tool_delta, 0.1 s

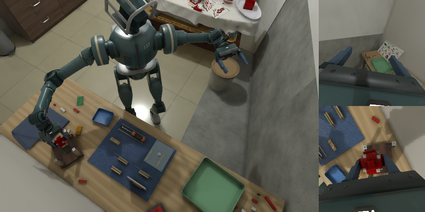R -555 1106 375, 23 94 -26, -76 0 -65, 63. L 390 785 659, 39 13 -91, -92 -1 -40, 110. Base. Camera 1308, 1 88 48, 100 -1 0

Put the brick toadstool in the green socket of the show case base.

R478520491497499509490 L500500500 B500500500
